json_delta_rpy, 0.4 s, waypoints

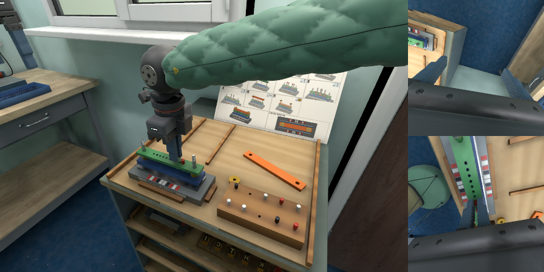R 646 49 109, 0 0 -100, 100 -8 0, 7. L 589 404 324, 0 0 -100, 0 100 0, 110. Base. Camera 309 -170 431, 76 32 -56, 37 -93 -3

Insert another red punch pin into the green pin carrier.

{"right": {"position": {"x": -0.2, "y": -0.6, "z": -3.5}, "grip": 0.16}, "left": {"position": {"x": 0.0, "y": -0.2, "z": 0.1}, "rotation": {"roll": 0.1, "pitch": 0.0, "yaw": 0.0}}}
